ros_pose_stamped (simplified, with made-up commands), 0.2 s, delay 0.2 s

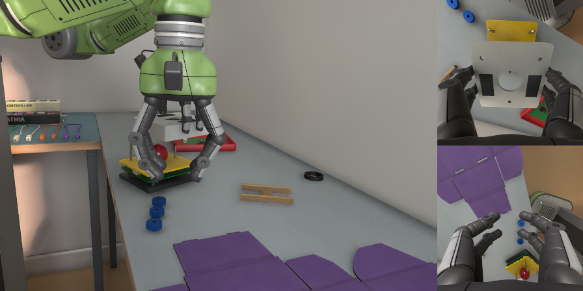R 483 -143 126, 0 0 -100, -95 -31 0, 32, tips 19 -24 147, 18 24 146, -18 23 146, -18 -23 146. L 368 138 127, 1 0 -100, -85 52 -1, 110, tips 18 63 147, 18 -63 147, -18 -63 147, -18 63 147. Base. Camera 632 -545 270, -22 94 -26, 97 24 4
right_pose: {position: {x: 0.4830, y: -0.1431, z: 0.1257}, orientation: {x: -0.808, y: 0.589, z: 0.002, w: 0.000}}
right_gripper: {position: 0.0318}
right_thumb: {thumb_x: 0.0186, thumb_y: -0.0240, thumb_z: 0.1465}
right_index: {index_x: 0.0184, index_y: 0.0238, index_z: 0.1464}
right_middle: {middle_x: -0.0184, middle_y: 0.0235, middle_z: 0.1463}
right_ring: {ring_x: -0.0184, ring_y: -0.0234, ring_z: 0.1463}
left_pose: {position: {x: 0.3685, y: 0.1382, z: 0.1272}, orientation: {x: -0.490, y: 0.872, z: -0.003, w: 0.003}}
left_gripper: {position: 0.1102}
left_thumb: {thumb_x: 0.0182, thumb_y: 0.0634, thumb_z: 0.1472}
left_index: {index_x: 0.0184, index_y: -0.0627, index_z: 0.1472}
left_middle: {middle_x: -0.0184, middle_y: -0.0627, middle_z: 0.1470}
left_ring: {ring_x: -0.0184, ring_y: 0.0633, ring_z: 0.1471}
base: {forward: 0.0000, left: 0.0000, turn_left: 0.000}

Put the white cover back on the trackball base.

right_pose: {position: {x: 0.4826, y: -0.1432, z: 0.1258}, orientation: {x: -0.808, y: 0.589, z: 0.002, w: 0.000}}
right_gripper: {position: 0.0319}
right_thumb: {thumb_x: 0.0186, thumb_y: -0.0239, thumb_z: 0.1465}
right_index: {index_x: 0.0184, index_y: 0.0241, index_z: 0.1465}
right_middle: {middle_x: -0.0184, middle_y: 0.0237, middle_z: 0.1459}
right_ring: {ring_x: -0.0184, ring_y: -0.0232, ring_z: 0.1463}
left_pose: {position: {x: 0.3505, y: 0.1088, z: 0.1241}, orientation: {x: -0.486, y: 0.874, z: -0.006, w: 0.001}}
left_gripper: {position: 0.0952}
left_thumb: {thumb_x: 0.0182, thumb_y: 0.0449, thumb_z: 0.1490}
left_index: {index_x: 0.0184, index_y: -0.0351, index_z: 0.1490}
left_middle: {middle_x: -0.0184, middle_y: -0.0317, middle_z: 0.1480}
left_ring: {ring_x: -0.0184, ring_y: 0.0336, ring_z: 0.1488}
base: {forward: -0.0001, left: 0.0000, turn_left: 0.000}
